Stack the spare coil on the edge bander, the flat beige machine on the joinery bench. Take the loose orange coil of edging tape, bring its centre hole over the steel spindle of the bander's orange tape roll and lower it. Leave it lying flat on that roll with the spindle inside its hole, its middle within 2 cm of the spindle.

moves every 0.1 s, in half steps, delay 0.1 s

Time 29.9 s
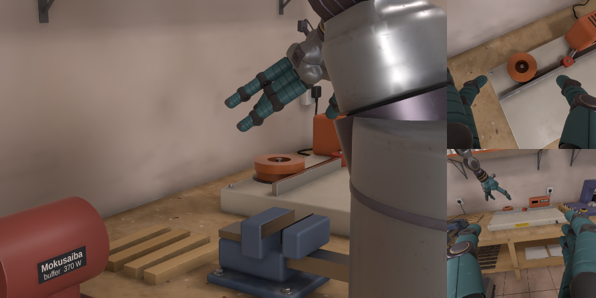C512 R714550575423507564564510576202t500381732i537616735m500616735r463616735e739468447 L545560642473579555590500544176t500604732i537336707m500399734r463336707e595399541

L500494494e520508495
Lr500499499
L498498500
hold
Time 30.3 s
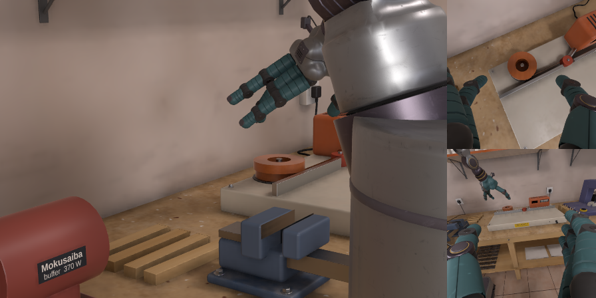C512 R714550575424507564565510576202t500381732i537616735m500616735r463616735e739468447 L546559641472579555589501545176t500603732i537336707m500399734r463336706e597398538

hold
hold
hold
hold
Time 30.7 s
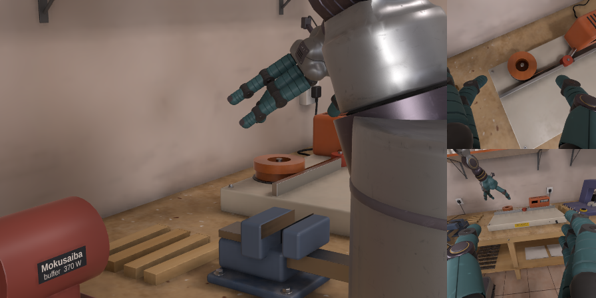C512 R714550575424507564565510576202t500381732i537616735m500616735r463616735e739468447 L546559641472579555589501545176t500603732i537336707m500399734r463336706e598398538

hold
hold
hold
hold
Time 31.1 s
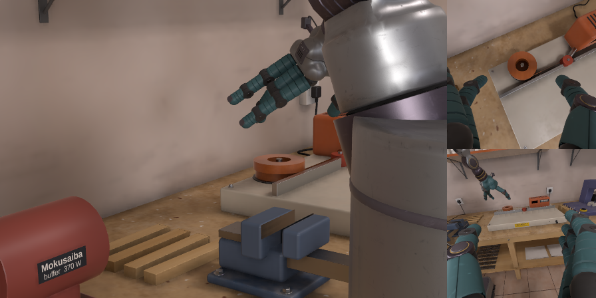C512 R714550575424507564565510576202t500381732i537616735m500616735r463616735e739468447 L546559641472579555589501545176t500603732i537336707m500399734r463336706e598398538

hold
hold
hold
hold
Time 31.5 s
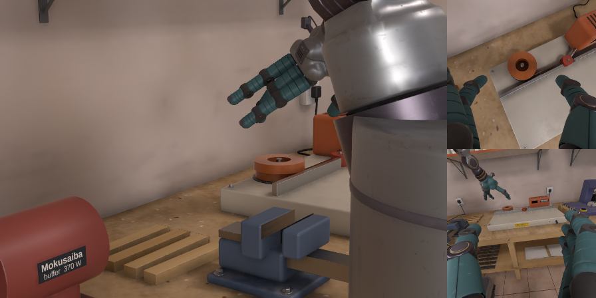C512 R714550575424507564565510576202t500381732i537616735m500616735r463616735e739468447 L546559641472579555589501545176t500603732i537336707m500399734r463336706e598398538

done
